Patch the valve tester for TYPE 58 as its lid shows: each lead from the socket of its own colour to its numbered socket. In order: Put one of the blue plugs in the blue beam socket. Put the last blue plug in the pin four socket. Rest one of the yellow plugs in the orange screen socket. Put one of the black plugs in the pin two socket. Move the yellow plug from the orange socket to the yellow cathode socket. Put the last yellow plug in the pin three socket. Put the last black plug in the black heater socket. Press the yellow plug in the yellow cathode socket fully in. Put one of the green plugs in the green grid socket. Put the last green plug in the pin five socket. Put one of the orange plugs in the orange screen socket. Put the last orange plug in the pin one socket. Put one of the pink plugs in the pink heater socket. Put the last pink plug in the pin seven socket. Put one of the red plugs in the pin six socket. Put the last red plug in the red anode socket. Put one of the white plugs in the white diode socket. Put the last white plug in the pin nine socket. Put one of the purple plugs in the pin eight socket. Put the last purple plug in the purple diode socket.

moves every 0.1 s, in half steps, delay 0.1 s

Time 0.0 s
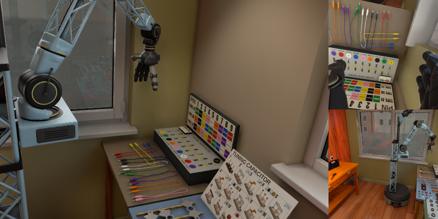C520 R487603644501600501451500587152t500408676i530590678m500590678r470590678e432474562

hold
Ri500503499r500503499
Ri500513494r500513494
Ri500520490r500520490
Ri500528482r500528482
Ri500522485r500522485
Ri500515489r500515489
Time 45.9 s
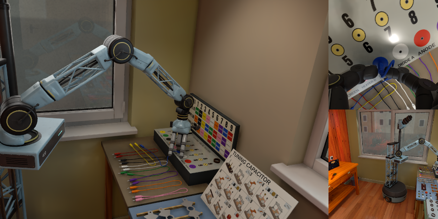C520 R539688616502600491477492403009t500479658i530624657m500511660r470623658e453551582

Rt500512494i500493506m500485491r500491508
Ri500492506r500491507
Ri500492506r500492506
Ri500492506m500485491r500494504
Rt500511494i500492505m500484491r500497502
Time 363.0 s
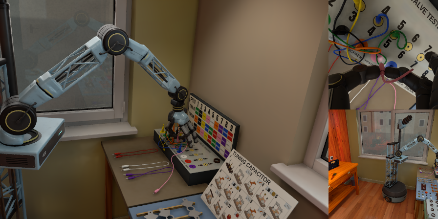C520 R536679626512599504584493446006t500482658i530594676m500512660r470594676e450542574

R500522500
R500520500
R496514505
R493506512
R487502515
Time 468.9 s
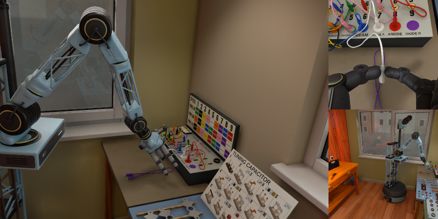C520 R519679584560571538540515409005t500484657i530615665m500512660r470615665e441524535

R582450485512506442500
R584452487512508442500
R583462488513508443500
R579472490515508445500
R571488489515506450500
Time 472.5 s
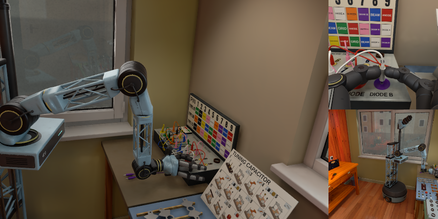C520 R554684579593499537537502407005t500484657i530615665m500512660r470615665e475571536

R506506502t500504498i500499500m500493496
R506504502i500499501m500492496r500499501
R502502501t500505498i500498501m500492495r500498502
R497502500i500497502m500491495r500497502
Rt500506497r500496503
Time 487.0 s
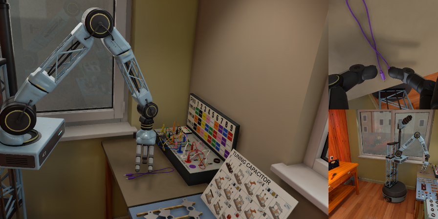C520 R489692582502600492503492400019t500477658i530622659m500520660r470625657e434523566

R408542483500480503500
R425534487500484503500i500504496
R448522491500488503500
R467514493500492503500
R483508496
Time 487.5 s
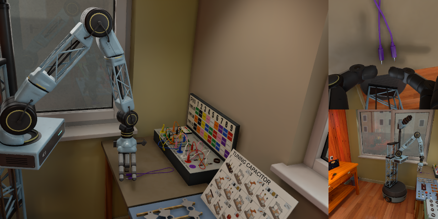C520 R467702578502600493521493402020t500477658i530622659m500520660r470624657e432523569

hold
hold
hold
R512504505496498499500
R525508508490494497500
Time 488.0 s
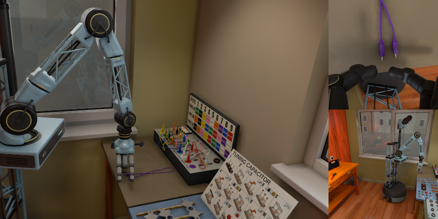C520 R466703577502600492523492403020t500477658i530622659m500520660r470624657e433524571

R538514514484490494500e493526567
R544520513480488493500
R539526512484490494500
R526528509488494495500t500502500i500503497m500499500
R513526503t500502499i500502498m500497499r500499501
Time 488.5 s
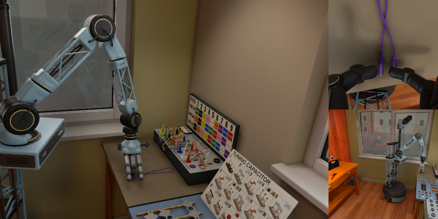C520 R475709580507598480530479407019t500477658i530622660m500520660r470624657e432532588

R502522501t500501500i500503497m500499500r500500499
R500518500t500501499i500503497m500498499r500499501
R500512500t500501500i500505496m500501500r500501499
Rt500500501
R500508497t500502502i500503497m500497501
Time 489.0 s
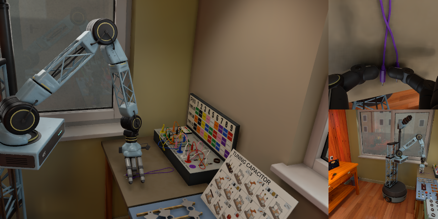C520 R476712581507598480530479407015t500480656i530623659m500519660r470624657e434535590

Rt500504501i500501499m500496500
Rm500495500
Rt500505501m500495500
Rm500495500
Rt500504501m500501500
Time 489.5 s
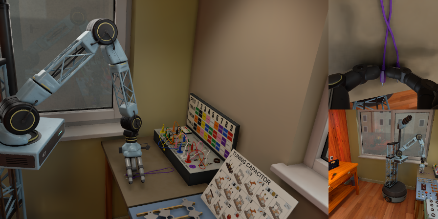C520 R476712581507598480530479407007t500483657i530625657m500514660r470625657e434535590

Rt500504500m500502500
Rt500501499i500499501m500495498r500499501
R501504496t500501499i500496503r500496504
R501502496i500496504m500493497r500494505
R500494497i500495504
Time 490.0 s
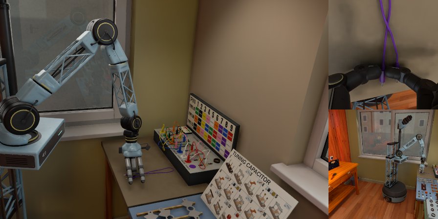C520 R476712581507598480530479407005t500484657i530622659m500513660r470623658e434535590

R500484497i500495504m500495498r500497502
R500470500t500503499i500496503r500497502
R500458500t500503498i500496503m500494497r500496503
R500458500t500504498i500496503m500493497r500496503
R500466500i500496503m500492496r500496503
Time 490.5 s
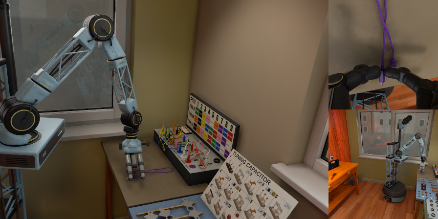C520 R476704580508597479530478407005t500484658i530616664m500512660r470616664e429529587

R500480500t500505498i500496503r500496503
R500492500t500506497i500496502m500491495r500496503
hold
Rt500507496i500497502m500489494r500497502
Ri500498502m500488494r500497502
R503498500503498500500t500508496i500497502m500487493r500496502
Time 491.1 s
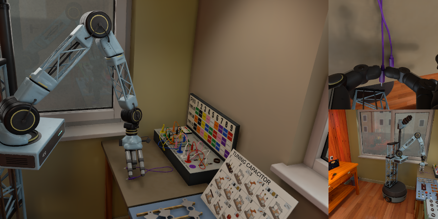C520 R476701580508597479530478407005t500484658i530610668m500512660r470610668e428527586

R508496499507498498500i500496502r500496502
R514492499514498496500t500509495i500496502m500486492r500497502
R521488499521498494500i500497502m500485491r500497502
R525486498525498495500t500510494i500497502r500497502
R528486497525498492500i500497502m500483490r500497502
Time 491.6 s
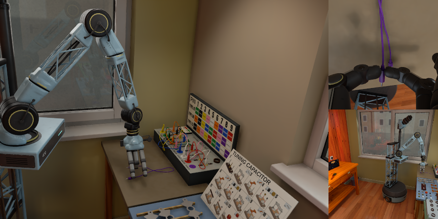C520 R480699581511599492531489406004t500484658i530605671m500512660r470605671e431524573

R528484497523496491500t500511494i500497502r500497502
R527484499522496489500
R528484497522498489500t500512493i500497502m500481488r500497501
R535480498524498486500
R552472497528496476500t500513492i500497501m500480487r500497501
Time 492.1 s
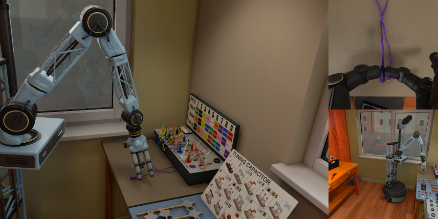C520 R487695581520598510533502406004t500484658i530601673m500512661r470601673e434521558

R570462493529496465500m500479487r500497502e506494424
R582456495527498455500i500497501m500479486r500496502
R585454501521498450500i500497501r500496502
R591452500518500444500
R595450495516502443500
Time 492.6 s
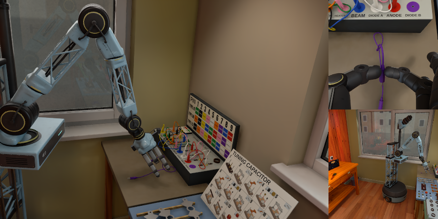C520 R510683580555577531539509408004t500484658i530596675m500512661r470596676e436520546

R593450494516504443500i500498501
R593450494516504443500
R592452496517504442500
R593456494517504442500e569568511
R590464494518506444500
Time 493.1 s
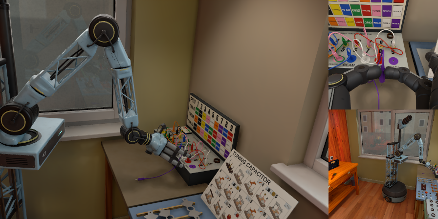C520 R535669579585537537539502408004t500484658i530595676m500512661r470596676e448531548

R587474499518504447500
R574492499514504455500
R557510498512504463500
R536526501510502475500
R521540499506500484500
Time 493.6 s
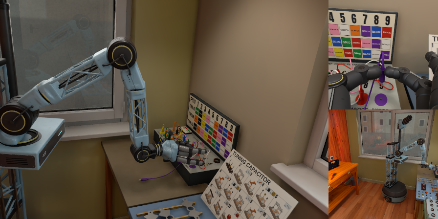C520 R552666578593503537537499407004t500484658i530595676m500512661r470596676e462549548

R508546499
R502546501e525550510
R499540502e519540511
R500532500e515532507
R500522500
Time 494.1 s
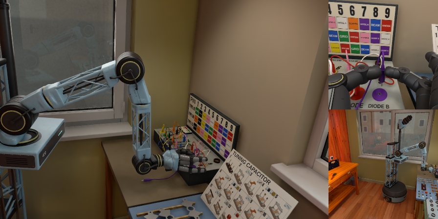C520 R553677578593497537537499407004t500484658i530595676m500512661r470596676e472565549

R500512500
R499506502
hold
hold
hold
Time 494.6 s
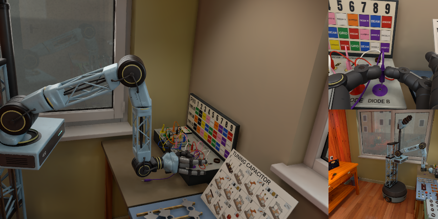C520 R553679578593498537537499407004t500484658i530595676m500512661r470596676e472567549

R502506504502500501500
R502512507
R501514506
R499510502
R501508498
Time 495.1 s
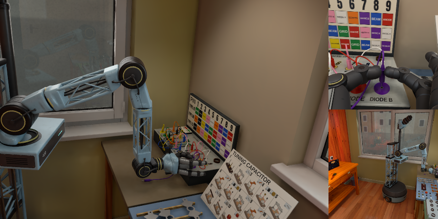C520 R554681579593498537537500407004t500484658i530595676m500512661r470596676e473569550

R504510501
R502510501
hold
R498504499
hold
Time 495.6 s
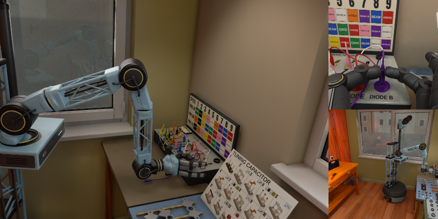C520 R554683580593498537537500407004t500484658i530595676m500512661r470596676e474571550

hold
hold
R498502499
hold
R497506497
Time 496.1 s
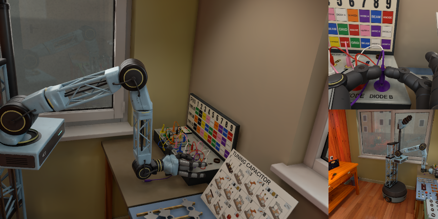C520 R554683579593498537537500407004t500484658i530595676m500512661r470596676e474571550

R498508499
R498510499
R500508500
hold
hold
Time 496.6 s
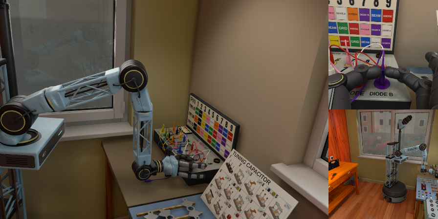C520 R554685579593498537537500407004t500484658i530595676m500512661r470596676e475572550

hold
hold
hold
hold
hold
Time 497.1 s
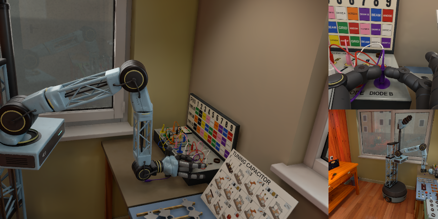C520 R554685579593498537537500407004t500484658i530595676m500512661r470596676e475572550

hold
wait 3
Rt500508496m500488493
R500500500500500503500t500501500m500499500
R501498498498498506500t500499500m500501500
R501496498494496511500
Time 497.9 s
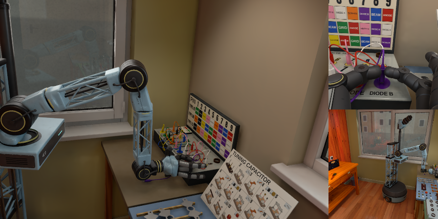C520 R554685579593500537537500407005t500484659i530595676m500512661r470596676e474571549

R503494497490492518500t500498500m500501500
R503490497485488527500m500502500
R504488495479486537500t500495500m500505500e451408503
R504488498477488543500t500493499i500514493m500508499r500514492e441402511
R503492500474492546500t500492500i500517491m500507499r500519489e437408526
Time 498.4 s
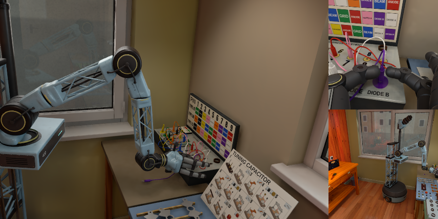C520 R554684579585529544547498412014t500480658i530597675m500517661r470598675e465553550

R503496497473498545500t500496500i500517490r500522486
R501496498473504542500t500499500i500516489r500517488
R501498498475510542500i500514490r500511492
R502500501475514542500i500511492r500507495
R503500500477518541500
